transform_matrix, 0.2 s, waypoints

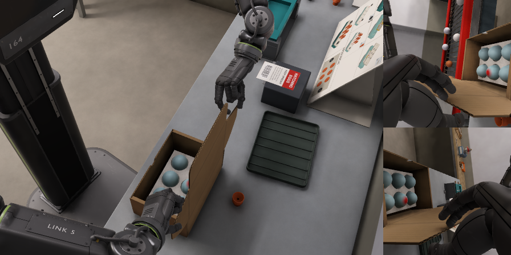R 574 -104 217, 30 50 -81, -71 68 16, 30, tips 12 17 104, 20 60 105, 5 60 105, -8 34 56, -18 33 50. L 513 194 218, 47 -34 -81, 38 91 -17, 26, tips 13 -20 104, 20 -59 105, 5 -59 105, -8 -34 56, -18 -33 50. Base. Camera 797 -353 989, -34 46 -82, 80 60 0
right matrix: -0.634 -0.714 0.297 0.574 -0.531 0.681 0.505 -0.104 -0.562 0.162 -0.811 0.217; gripper: 0.030; thumb: 0.012 0.017 0.104; index: 0.020 0.060 0.105; middle: 0.005 0.060 0.105; ring: -0.008 0.034 0.056; little: -0.018 0.033 0.050
left matrix: -0.797 0.377 0.472 0.513 0.228 0.911 -0.344 0.194 -0.560 -0.166 -0.812 0.218; gripper: 0.026; thumb: 0.013 -0.020 0.104; index: 0.020 -0.059 0.105; middle: 0.005 -0.059 0.105; ring: -0.008 -0.034 0.056; little: -0.018 -0.033 0.050
base: 0.000 0.000 0.000

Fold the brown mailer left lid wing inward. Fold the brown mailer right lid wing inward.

right matrix: -0.639 -0.708 0.300 0.575 -0.526 0.687 0.502 -0.104 -0.562 0.162 -0.811 0.198; gripper: 0.022; thumb: 0.012 0.021 0.104; index: 0.020 0.055 0.105; middle: 0.005 0.055 0.105; little: -0.018 0.034 0.050
left matrix: -0.796 0.376 0.474 0.513 0.227 0.912 -0.342 0.194 -0.561 -0.164 -0.812 0.198; gripper: 0.019; thumb: 0.013 -0.022 0.104; index: 0.020 -0.054 0.105; middle: 0.005 -0.054 0.105; ring: -0.008 -0.033 0.055; little: -0.018 -0.032 0.050
